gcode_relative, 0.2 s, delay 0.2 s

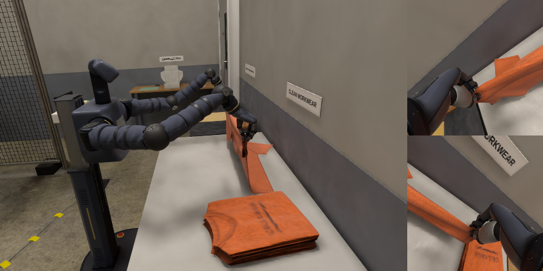R 700 -220 1096, -1 0 -100, 100 0 -1, 0, tips 15 37 125, 21 51 126, 5 50 125, -12 47 122, -27 49 109. L 700 397 1093, -1 0 -100, -100 -1 1, 1, tips 16 -41 124, 21 -58 125, 4 -56 126, -12 -51 121, -27 -53 109. Base. Camera 490 -1223 1499, 3 93 -36, 100 -5 -5

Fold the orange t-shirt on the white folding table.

T1 G91 G1 X-0.3 Y-0.4 Z-7.4 A-0.4 B-0.3 C0.5 S0.0
T2 G91 G1 X-2.5 Y-1.1 Z-3.5 A0.3 B-0.4 C-0.5 S0.0
